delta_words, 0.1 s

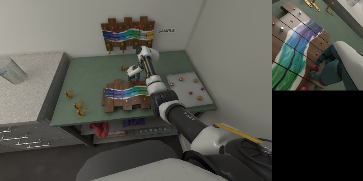R -18 622 524, 0 100 0, -99 0 -11, 6, tips 15 31 125, 16 60 125, 7 45 63, -10 43 56, -22 42 51. Base. Head -14 54. Camera 685, 0 81 59, 100 0 0

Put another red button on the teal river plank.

R down 7 close 6t502513496i502488496m500500500r500500500l500500500 B500500500 E499500
